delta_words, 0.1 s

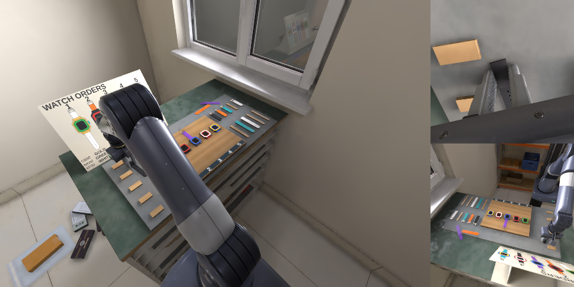R -363 648 503, 0 100 0, 60 0 80, 19. Base. Head -43 46. Camera 1530, 0 72 69, 100 0 0

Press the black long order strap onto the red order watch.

R right 0 tipaway 0 close 8
